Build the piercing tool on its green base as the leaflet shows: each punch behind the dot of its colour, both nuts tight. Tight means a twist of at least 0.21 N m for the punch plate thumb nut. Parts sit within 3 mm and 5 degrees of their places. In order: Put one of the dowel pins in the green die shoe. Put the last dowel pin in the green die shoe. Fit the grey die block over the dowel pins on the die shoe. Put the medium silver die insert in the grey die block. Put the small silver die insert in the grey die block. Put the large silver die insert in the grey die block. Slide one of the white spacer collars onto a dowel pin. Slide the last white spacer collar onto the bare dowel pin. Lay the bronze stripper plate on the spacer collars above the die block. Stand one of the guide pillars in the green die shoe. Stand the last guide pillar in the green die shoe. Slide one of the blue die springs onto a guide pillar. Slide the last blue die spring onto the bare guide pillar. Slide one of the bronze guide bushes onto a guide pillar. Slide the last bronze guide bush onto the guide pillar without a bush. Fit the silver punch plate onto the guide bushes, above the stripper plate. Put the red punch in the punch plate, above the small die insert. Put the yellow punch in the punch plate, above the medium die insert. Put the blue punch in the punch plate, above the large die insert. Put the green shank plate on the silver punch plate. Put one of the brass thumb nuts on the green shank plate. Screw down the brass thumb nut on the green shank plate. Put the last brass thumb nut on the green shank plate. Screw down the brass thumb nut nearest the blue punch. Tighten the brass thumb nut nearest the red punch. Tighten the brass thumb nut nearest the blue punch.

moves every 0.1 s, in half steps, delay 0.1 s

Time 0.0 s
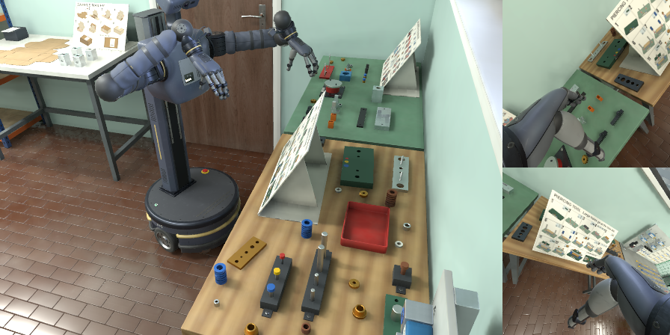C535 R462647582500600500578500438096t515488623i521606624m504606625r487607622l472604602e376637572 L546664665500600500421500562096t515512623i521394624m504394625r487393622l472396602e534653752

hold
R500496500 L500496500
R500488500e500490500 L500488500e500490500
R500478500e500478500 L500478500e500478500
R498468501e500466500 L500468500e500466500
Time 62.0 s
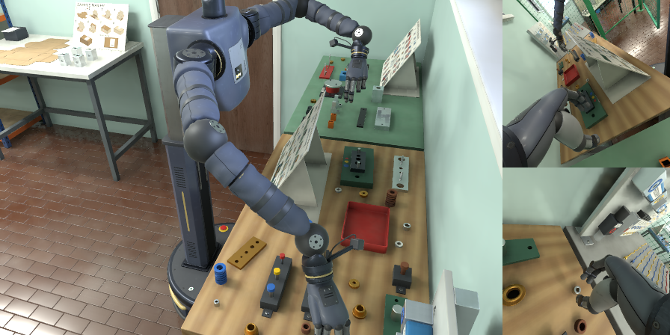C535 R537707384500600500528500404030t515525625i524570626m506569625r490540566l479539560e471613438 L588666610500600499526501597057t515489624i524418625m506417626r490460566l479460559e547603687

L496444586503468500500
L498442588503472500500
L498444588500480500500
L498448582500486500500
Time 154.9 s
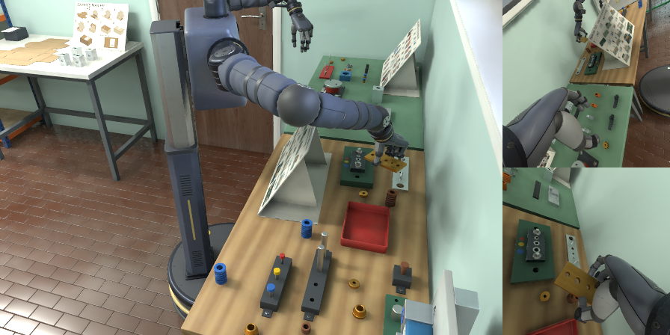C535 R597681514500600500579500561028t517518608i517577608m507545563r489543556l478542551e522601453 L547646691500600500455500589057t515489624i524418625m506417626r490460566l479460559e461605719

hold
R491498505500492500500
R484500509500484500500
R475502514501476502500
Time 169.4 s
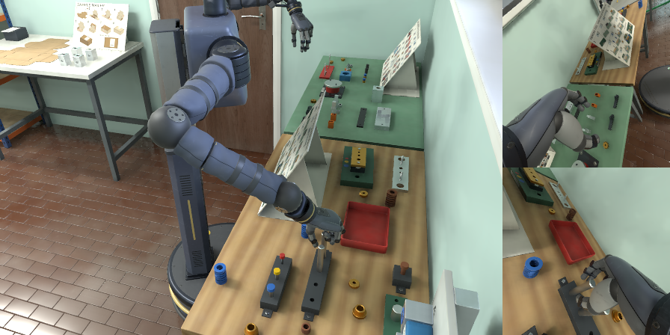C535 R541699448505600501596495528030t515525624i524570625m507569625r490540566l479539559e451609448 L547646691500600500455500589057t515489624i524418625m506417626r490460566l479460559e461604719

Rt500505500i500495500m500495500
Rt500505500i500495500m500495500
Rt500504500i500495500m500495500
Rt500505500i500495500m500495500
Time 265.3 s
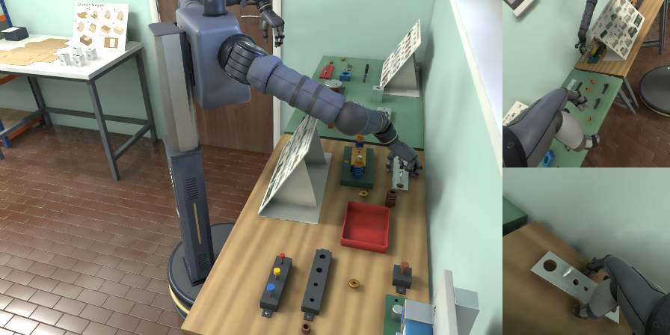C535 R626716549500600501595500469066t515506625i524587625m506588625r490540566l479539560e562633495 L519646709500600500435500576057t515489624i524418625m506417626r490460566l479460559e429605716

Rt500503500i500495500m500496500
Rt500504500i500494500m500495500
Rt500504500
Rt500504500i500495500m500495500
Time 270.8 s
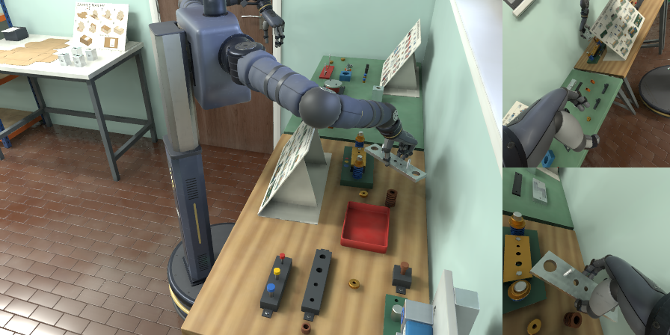C535 R608686524499600500585501553046t514517624i524578625m507578626r490543556l478542550e534606460 L519646709500600500435500576057t515489624i524418625m506417626r490460566l479460559e429604716

R479486492500464500500
R481486494500462500500
R481488492500462500500
R479488494500464500500
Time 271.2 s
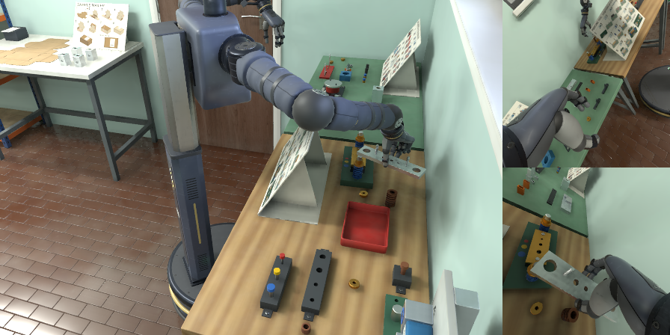C535 R604684521500600499565501576046t515517624i524578625m507578626r490543556l478542550e530607458 L519646709500600500435500576057t515489624i524418625m506417626r490460566l479460559e429604716

R480488496500464500500
R482488498500462500500
R482488500500462500500
R484488503500464500500
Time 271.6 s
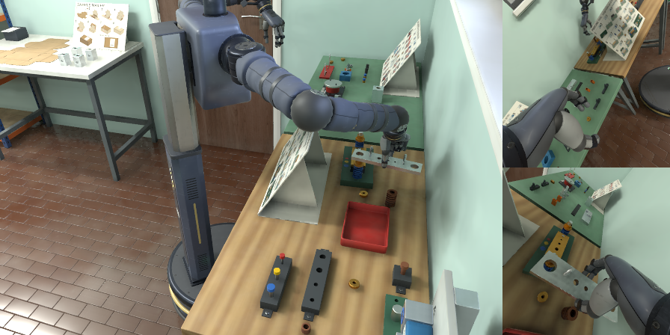C535 R600683520500600499544501590046t514517624i524578625m507578626r490543556l478542550e530607458 L519646709500600500435500576057t515489624i524418625m506417626r490460566l479460559e429604716

R484488505500464498500
R484488505500464498500t505535490i497483497
R485490507500464500500
R487490511500464500500
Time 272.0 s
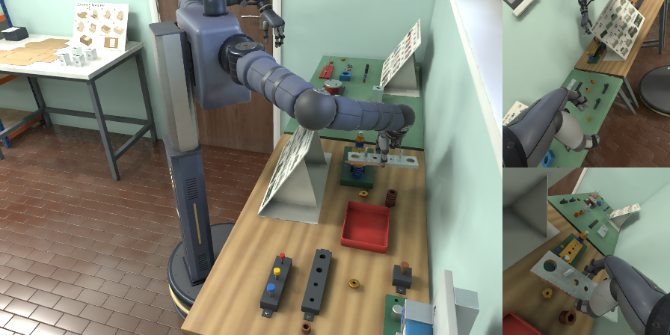C535 R597682521501600499514501599046t515517624i524578625m507578626r490543556l478542550e532606459 L519646709500600500435500576057t515489624i524418625m506417626r490460566l479460559e429604716

R487488515500464500500
R487488517498464500500e528490518 Le502500500
R488488519498464500500t501534490i499482496
R490486521500464500500
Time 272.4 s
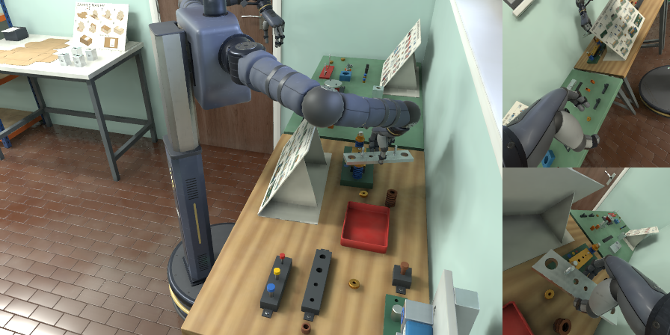C535 R594681524501600499486501599046t517517624i523578626m506578625r490543556l478542550e537605462 L519646709500600500435500576057t515489624i524418625m506417626r490460566l479460559e429604716

R488488523500464500500
R490490525500464500500
R490490529500464500500
R493488533500464500500
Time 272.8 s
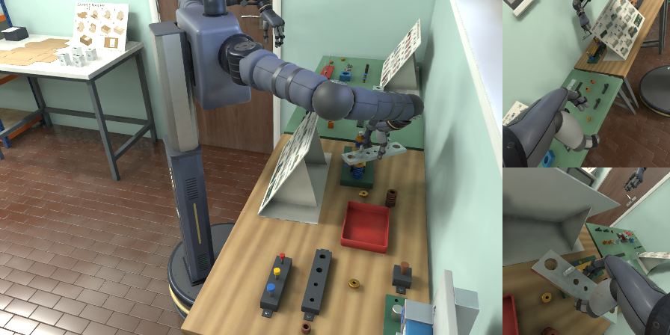C535 R592680528502600500459501591046t516517624i523578625m506578625r490543556l478542550e544604466 L519646709500600500435500576057t515489624i524418625m506417626r490460566l479460559e429604716

R493488535500464500500
R493488539500464500500e539492537
R495488541500464500500e540486541
R496488543500466500500
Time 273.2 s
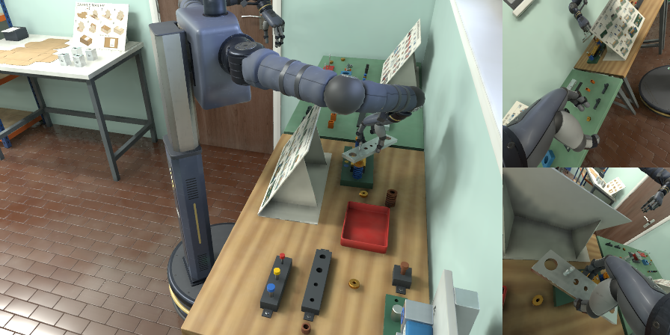C535 R591679536501600500436501577046t516517624i523578625m506578625r490543556l478542550e552604473 L519646709500600500435500576057t515489624i524418625m506417626r490460566l479460559e429604716

R496488545500466500500t501534490
R496488548500464500500
R498488548500464498500
R498490550500464498500
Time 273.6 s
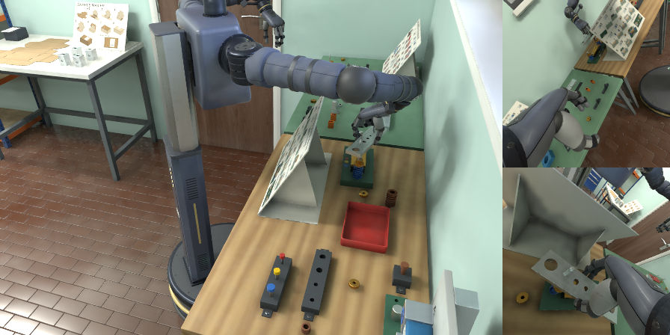C535 R590677546501600501417501556046t515517624i523578625m506578625r490543556l478542550e560602483 L519646709500600500435500576057t515489624i524418625m506417626r490460566l479460559e429605716

R498494550500464500500
R498510548500466500500e533502561
R498528542500470500500e527506556
R498534526500482500500e517512539
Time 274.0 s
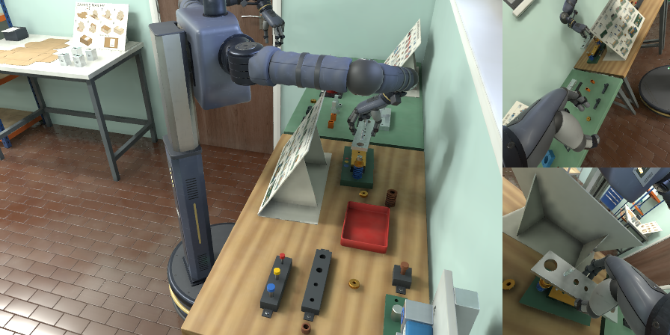C535 R590679557501600501405501532046t515517624i523578625m506578625r490543556l478542550e568603496 L519646709500600500435500576057t515489624i524418625m506417626r490460566l479460559e429605716

R499530508
R498516500502498498500
hold
hold
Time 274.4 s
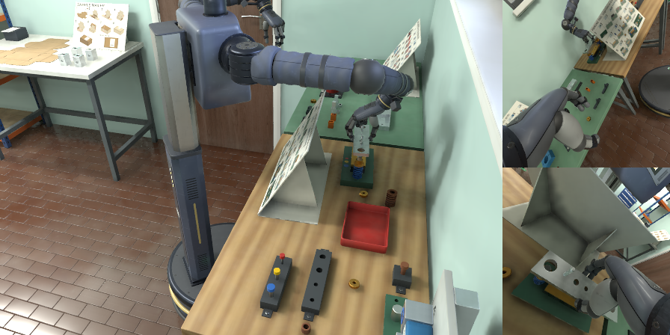C535 R590686560501600501403501524046t514517624i523578625m507578626r490543556l478542550e570606502 L519646709500600500435500576057t515489624i524418625m506417626r490460566l479460559e429604716

hold
hold
hold
hold
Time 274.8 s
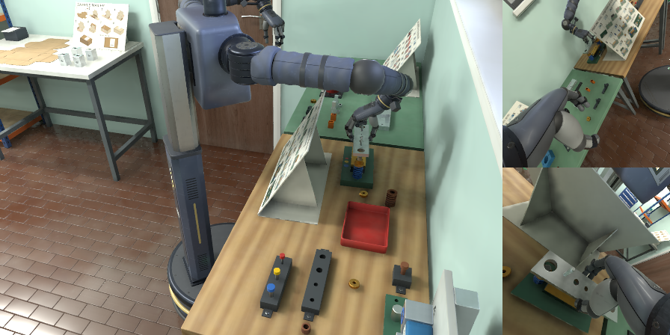C535 R590686560502600502403501524046t514517624i523578625m507578626r490543556l478542550e570606502 L519646709500600500435500576057t515489624i524418625m506417626r490460566l479460559e429604716

hold
hold
R496492500
hold
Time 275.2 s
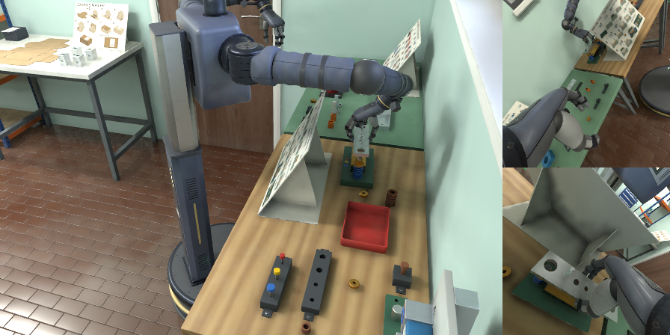C535 R590686560502600502403501524046t514517624i523578625m507578626r490543556l478542550e570606502 L519646709500600500435500576057t515489624i524418625m506417626r490460566l479460559e429604716

hold
hold
R498500498500502500500
R496506496502502500500
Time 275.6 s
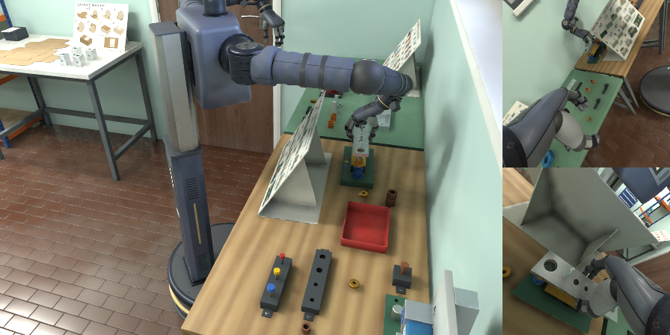C535 R590686560502600502403501524046t514517624i523578625m507578626r490543556l478542550e570606501 L519646709500600500435500576057t515489624i524418625m506417626r490460566l479460559e429604716

R496508496
R498506498
R498502500
hold
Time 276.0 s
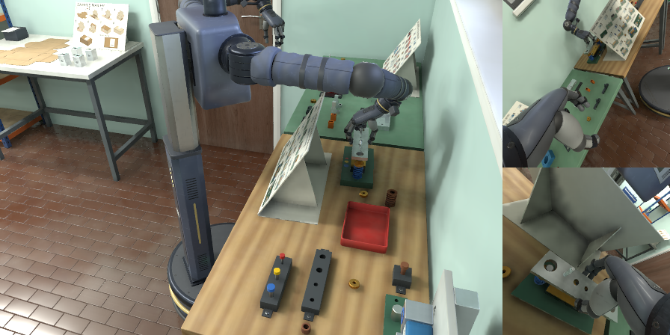C535 R590689559502600502403501525046t514517624i523578625m507578626r490543556l478542550e570608501 L519646709500600500435500576057t515489624i524418625m506417626r490460566l479460559e429604716

R498494500
hold
hold
R500496500
R500500500
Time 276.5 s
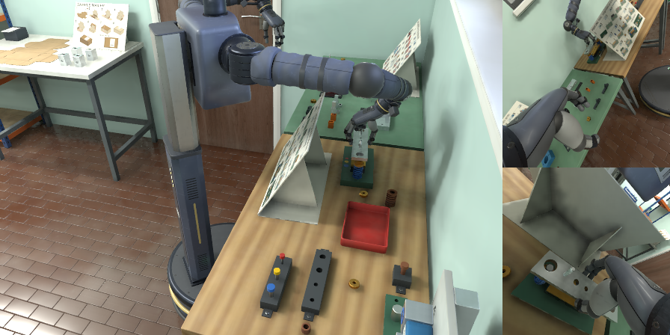C535 R590689560502600502403501524046t514517624i523578625m507578626r490543556l478542550e570608501 L519646709500600500435500576057t515489624i524418625m506417626r490460566l479460559e429604716

R500502502500502498500
R498502500
R498500500
R498500500
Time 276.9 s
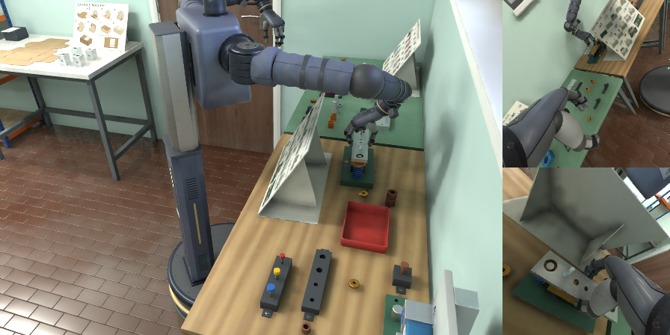C535 R590691560502600502403502525046t514517624i523578625m507578626r490543556l478542550e570609501 L519646709500600500435500576057t515489624i524418625m506417626r490460566l479460559e429604716

R498500500
R498500500
hold
R498494500
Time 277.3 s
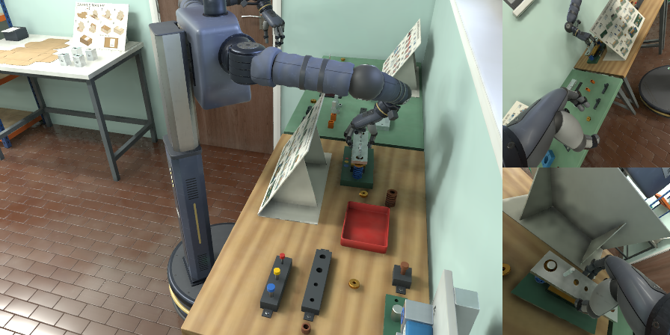C535 R590693560502600502403502525046t514517624i523578625m507578626r490543556l478542550e570610501 L519646709500600500435500576057t515489624i524418625m506417626r490460566l479460559e429604716

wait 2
R498500500
R498512500t503526494i499487498m499486496
Rt501509499i500496500m500495499
Rt500499500i500501500m500501500
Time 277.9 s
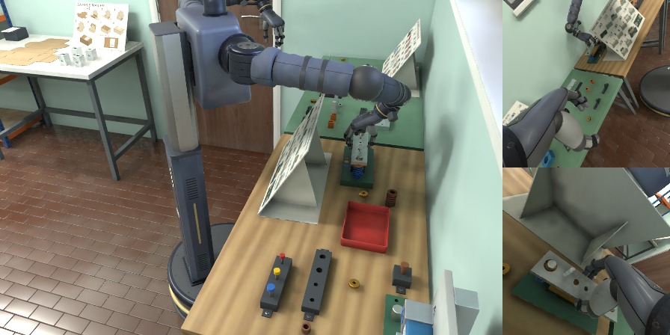C535 R590695560503600502403502525046t514517624i523578625m506578626r490543556l478542550e570611502 L519646709500600500435500576057t515489624i524418625m506417626r490460566l479460559e429604716

Rt500498500i500502500m500502500
Rt500498500i500503500m500503500
Rt500497500i500504500m500504500
R500502498t500493500i500505500m500505500r500498504l500499503
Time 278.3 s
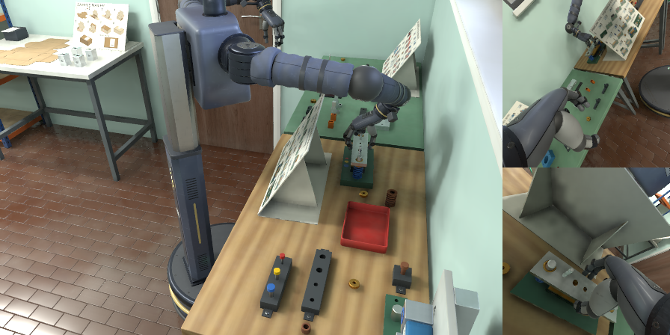C535 R590694560503600503403502525052t514513625i524580626m506580626r490543556l478542550e570611502 L519646709500600500435500576057t515489624i524418625m506417626r490460566l479460559e429604716

Rt500495500i500502500m500502500
Rt500498500r500498507l501498506
Rt501501500r500500504l501499503
Rr500500502
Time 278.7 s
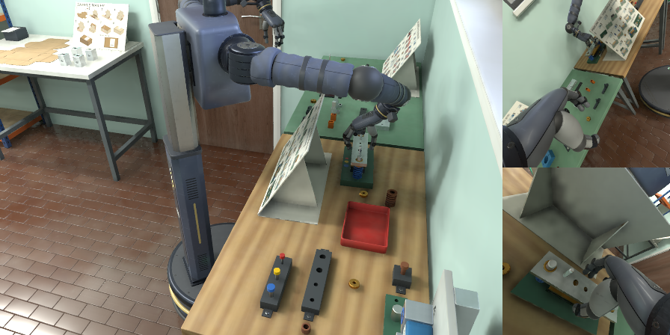C535 R590694560503600502403502525060t514508625i524584626m506584626r490541560l478540554e570611502 L519646709500600500435500576057t515489624i524418625m506417626r490460566l479460559e429604716

Rt500501500r500500502l500500502
Rt500501500l500500503
Rr500500502l500500502
Rr500500502l500500502
R500500500
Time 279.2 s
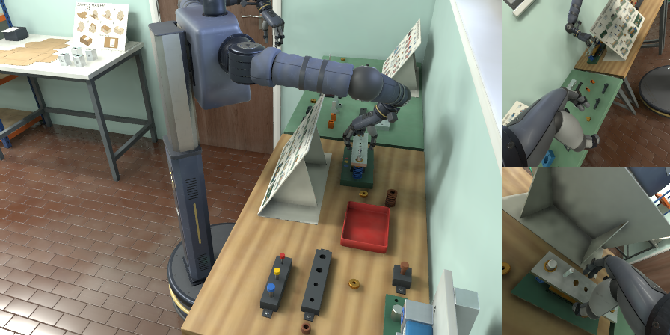C535 R590695560503600502403502525059t515510625i524583626m506583626r490541565l478540558e570611502 L519646709500600500435500576057t515489624i524418625m506417626r490460566l479460559e429604716

hold
R502502500r500499501
hold
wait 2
R500482500e500484498
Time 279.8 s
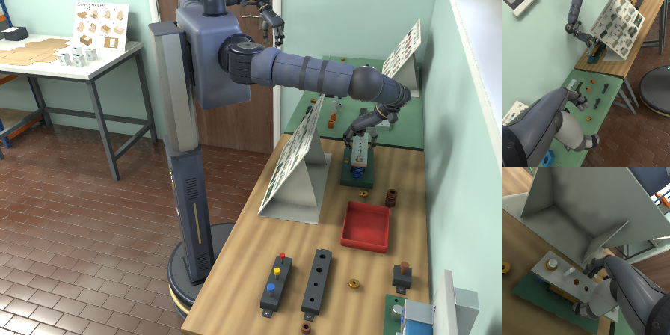C535 R590695560503600502403502525059t515510625i524583626m506583626r490540566l478540559e570611502 L519646709500600500435500576057t515489624i524418625m506417626r490460566l479460559e429604716

R500462500
R498446500
R498440500
R500448500
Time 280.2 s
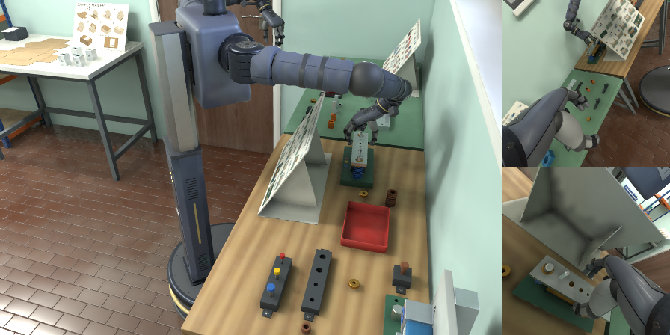C535 R590688560503600502403502525059t515510625i524583626m506583626r490540566l478540559e570607500 L519646709500600500435500576057t515489624i524418625m506417626r490460566l479460559e429604716

R500466500
R500482500
hold
hold
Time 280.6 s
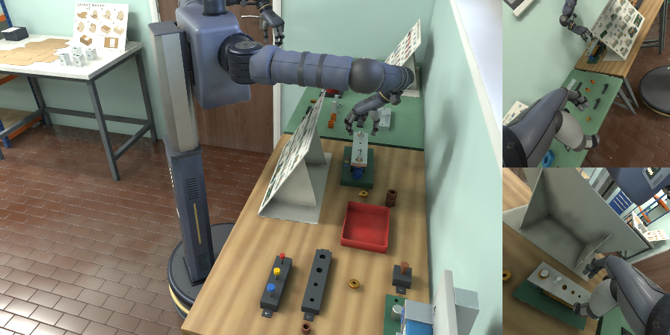C535 R590680560503600502403502525059t515510625i524583626m506583626r490540566l478540559e569604498 L519646709500600500435500576057t515489624i524418625m506417626r490460566l479460559e429604716

hold
B500500497
B500500487
B500500471
R502500496 B500500457
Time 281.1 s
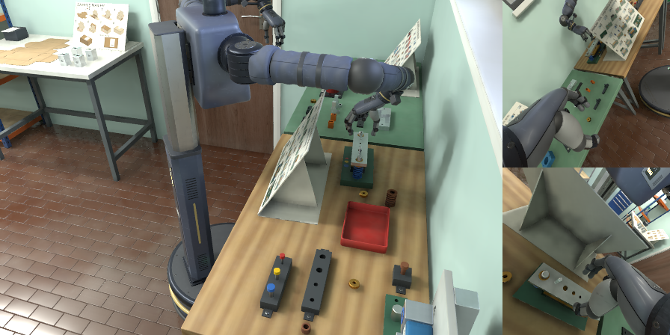C535 R589679558503600502404502527059t515510625i524583626m506583626r490540566l478540559e568604497 L520646708500600500436500577057t515489624i524418625m506417626r490460566l479460559e431604716

L503498496 B500500446
L503498495 B500500437
R500500498 B500500431
L499500498 B500500429
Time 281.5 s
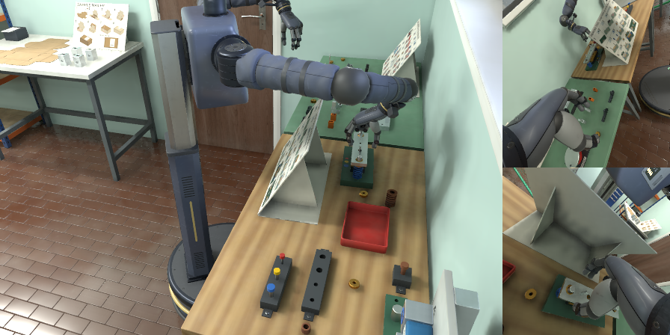C535 R585680537503600502409502542059t515510625i524583626m506583626r490540566l478540559e554604480 L541646696500600500449500586057t515489624i524418625m506417626r490460566l479460559e453604719

R497500499 B500500430
L500500500 B500500434
B500500441
R501500502 B500500451
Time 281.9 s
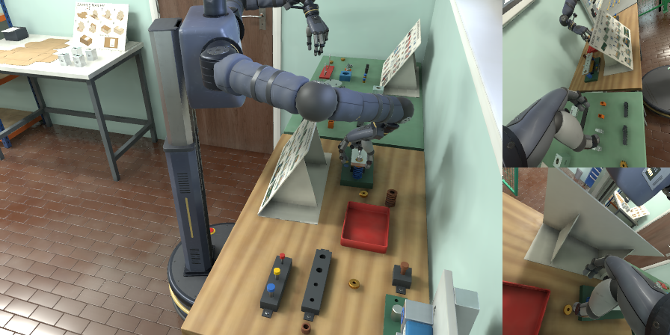C535 R573680510503600501420502560059t515510625i524583626m506583626r490540566l478540559e530604462 L564646675500600500469500595057t515489624i524418625m506417626r490460566l479460559e483604716

B500500463
L498500504 B500500478
R500498504 B500500492
L498500504
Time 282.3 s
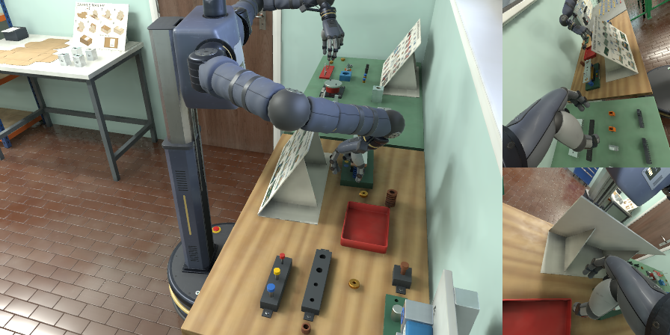C535 R564680497504600501428502569059t515510625i524583626m506583626r490540566l478540559e516604454 L574646662500600500480500598057t515489624i524418625m506417626r490460566l479460559e499604712

hold
hold
hold
R499500496m500499500
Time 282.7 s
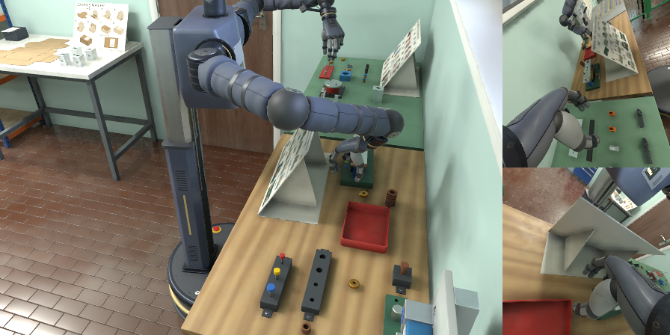C535 R564679498503600501428502569059t515510625i524583626m506583626r490540566l478540559e516604454 L574646663500600500480500598057t515489624i524418625m506417626r490460566l479460559e499604712

R497502478t500508500i500491500m500490500
R496504455501500502500t500511500i500488500m500488500
R492506426t500511500i500488500m500487500
R487508405501500502500t500510500i500494500m500494500e472500480
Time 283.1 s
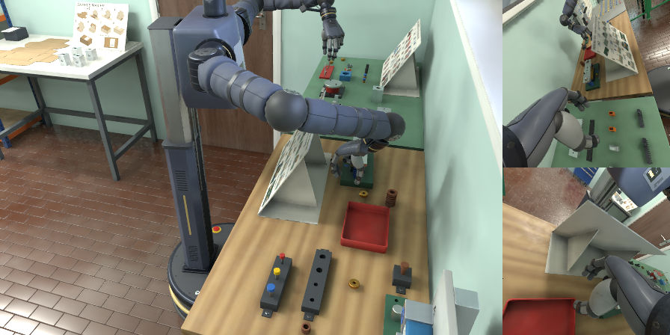C535 R564680493503600501427501569045t515516625i524576626m506575626r490540566l478540559e515605453 L574646663500600500480500598057t515489624i524418625m506417626r490460566l479460559e499604712

R479508396502500503500t500504500i500495500m500496500
R470508397t500504500
R457510403499500503500t500502499i500496499m500497499
R446508408501500504500t500502500i500499500m500500499e456500477
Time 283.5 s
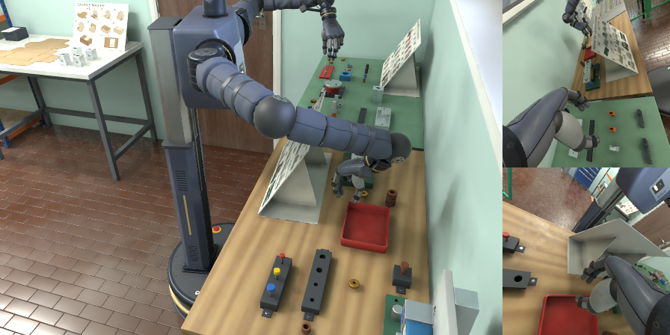C535 R559682471501600503428499569029t515524625i524568626m506568626r490540566l478540559e508606448 L574646662500600500480500598057t515489624i524418625m506417626r490460566l479460559e499604712

R433510417501500504500t500501500e450496476
R422510427501500504500i500501500m500501500
R413510438
R406510450501500504500
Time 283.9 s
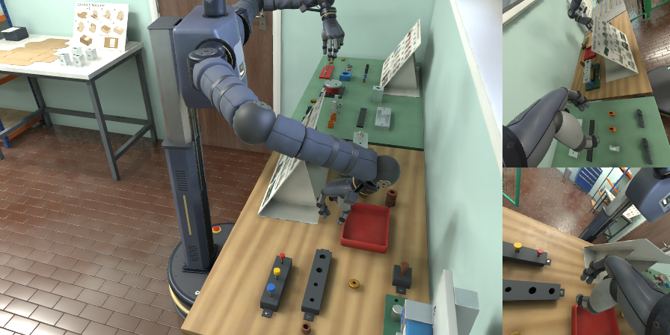C535 R545684453498600504428496569027t515526625i524567626m506568625r490540566l478540559e496606443 L574646663500600500480500598057t515489624i524418625m506417626r490460566l479460559e499604712

R400508461501500504500
R401512470
R413528481499500503500
R432544488501500504500
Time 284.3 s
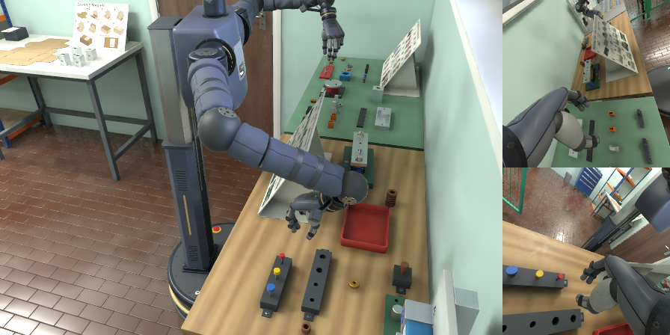C535 R523686443497600504428495569027t515526625i524568625m506568625r490540566l478540559e477606438 L574646662500600500480500598057t515489624i524418625m506417626r490460566l479460559e499604712

R461546492
R489540498
R500524500
hold
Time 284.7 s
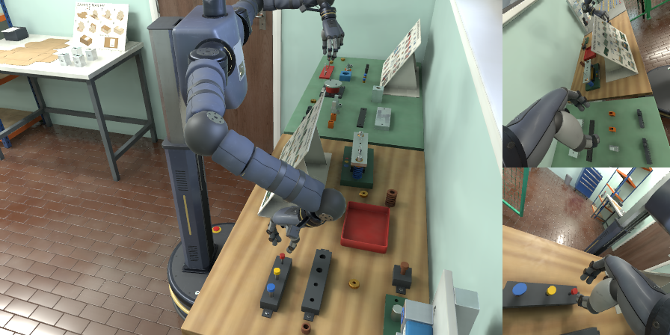C535 R514695442495600504428493569027t515526625i524568625m506568625r490540566l478540559e473608438 L574646662500600500480500598057t515489624i524418625m506417626r490460566l479460559e499604712

R500500500
hold
hold
hold
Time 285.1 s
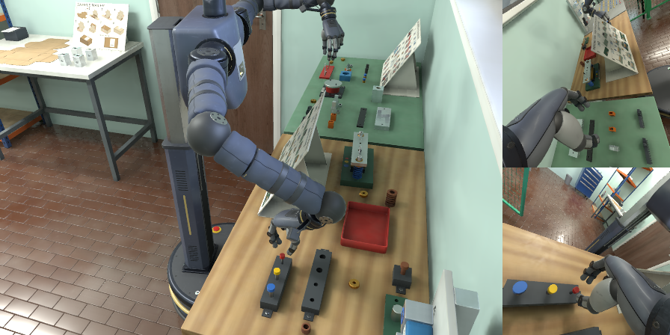C535 R514697442495600504428493569027t515526625i524568625m506568625r490540566l478540559e474609438 L574646663500600500480500598057t515489624i524418625m506417626r490460566l479460559e499604712

R498516501502500499500
R496532501
R494536499e520502501
R499530498
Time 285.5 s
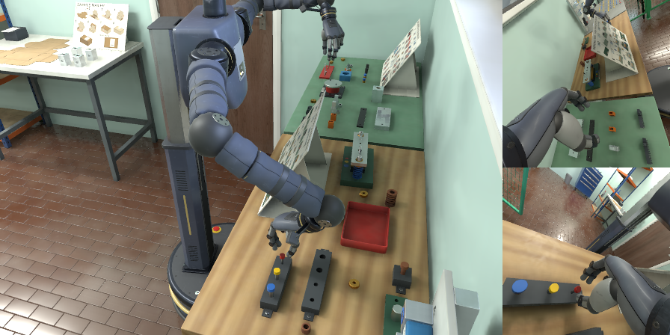C535 R513700442495600505428493569027t515526625i524568625m506568625r490540566l478540559e475609438 L574646663500600500480500598057t515489624i524418625m506417626r490460566l479460559e499604712

R502514499
hold
hold
Rt500506500i500496500m500496500
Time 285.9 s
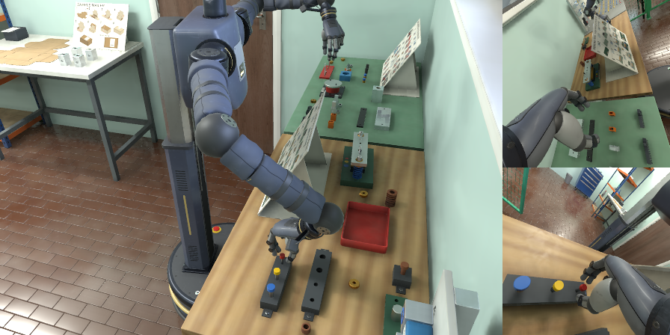C535 R513704441495600505428493569027t515526625i524568625m506568625r490540566l478540559e477610438 L574646663500600500480500598057t515489624i524418625m506417626r490460566l479460559e499604712

R500500500
Rt500506500i500496500m500496500
Rt500505500i500496500m500496500
Rt500505500i500496500m500496500
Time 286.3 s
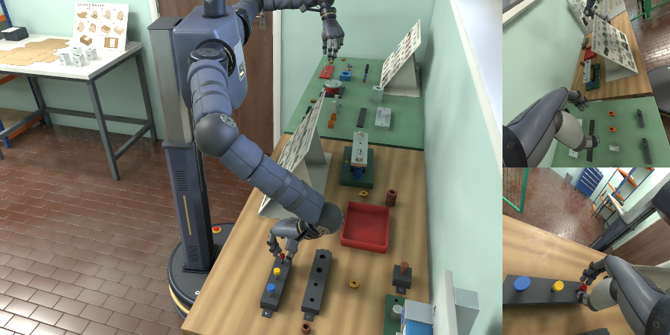C535 R513704441495600505428493569018t515531625i524564625m506564625r490540566l478540559e477610438 L574646663500600500480500598057t515489624i524418625m506417626r490460566l479460559e499604712

Rt500505500i500495500m500495500
Rt500505500i500495500m500495500
Ri500495500m500495500
Rt500504499i499499500m500499500
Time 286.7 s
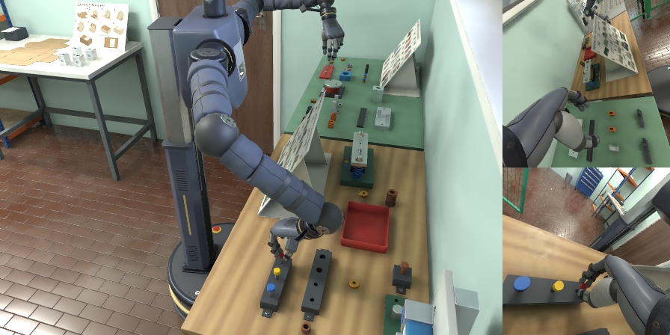C535 R513704442495600505428493569009t515536625i524559626m506559625r490540566l478540559e477610438 L574646663500600500480500598057t515489624i524418625m506417626r490460566l479460559e499604712

Rt500508497i499498499m500498499r500500498l501500499
Rt501513495i499496498m499497497r500500497l501500497
Rt501511496m499495497r500500497
Rt501511496i499494498m500494497r500500497
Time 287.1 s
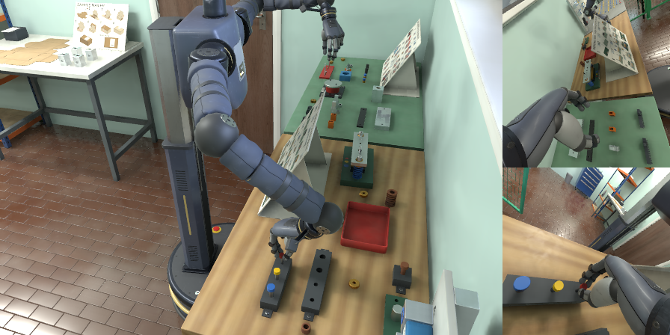C535 R513704442495600505428493569006t515537624i524559626m506559625r490540565l479540558e477610438 L574646663500600500480500598057t515489624i524418625m506417626r490460566l479460559e499604712

Rr500500497l501500498
Rm500495498r500500497l501500498
hold
Rr500500497l500500498
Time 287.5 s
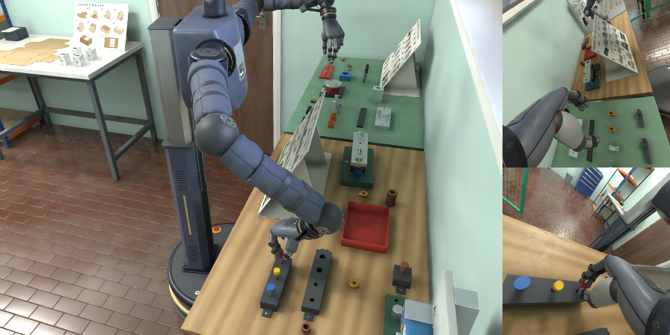C535 R513704441495600505428493569006t515538624i524558625m506558625r490540561l479540555e477610438 L574646663500600500480500598057t515489624i524418625m506417626r490460566l479460559e499604712

R500492500
R500478500i499494498r500501497l500500498
R498464501
R498456501
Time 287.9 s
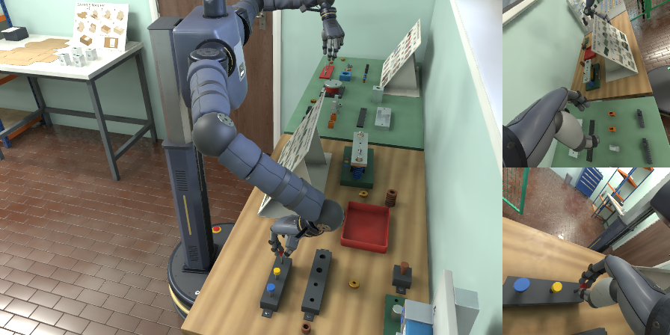C535 R513701441495600505428493569005t515538624i524558625m506558625r491540558l479540553e476609438 L574646662500600500480500598057t515489624i524418625m506417626r490460566l479460559e499604712

R500456500r499501499l500501499
R500466500
R500480500
Rr500502499l500501499
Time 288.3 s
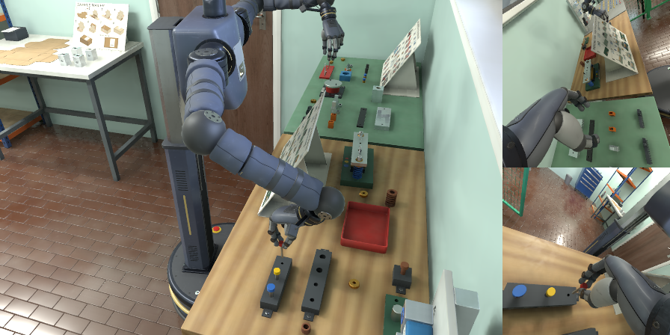C535 R513693442495600505428493569005t515538624i524558625m506558625r490541557l479541552e471607438 L574646663500600500480500598057t515489624i524418625m506417626r490460566l479460559e499604712

R500498500
hold
hold
B500500504
B500500517
